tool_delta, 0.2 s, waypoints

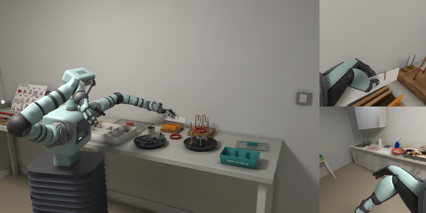R -267 349 1181, 74 67 -3, -15 12 -98, 81, tips 13 -10 103, 18 89 104, 3 90 105. L 99 656 2199, 64 64 -42, -59 5 -81, 0, tips 15 -36 102, 18 -49 104, 4 -46 101. Base. Camera 1633, -1 25 97, 100 2 0

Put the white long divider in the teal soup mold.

R500500500500500500500 L537498468500500500500t501486493i500508497m500506497 B500500500
